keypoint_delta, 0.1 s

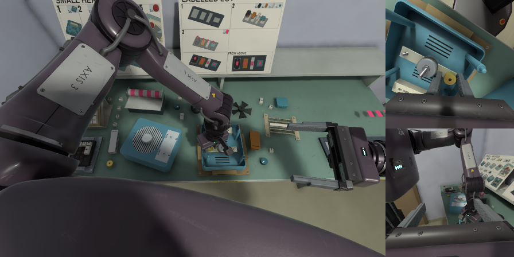R 222 339 141, -96 21 19, 19 -5 98, 110. L 73 656 287, 0 100 0, -91 0 -42, 34. Base. Camera 702, 0 86 50, 100 0 0

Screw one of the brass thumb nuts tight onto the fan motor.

R500500500 L500500500504500494498499505 B500500500
